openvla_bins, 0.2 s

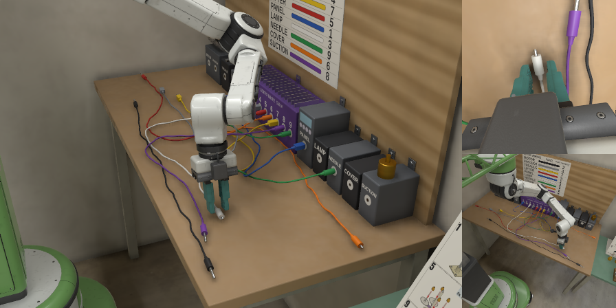R -31 118 1223, 8 95 31, -93 18 -31, 24. Base. Camera 1553, -2 -88 -48

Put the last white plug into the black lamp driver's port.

128 133 131 128 128 128 64 128 128 128
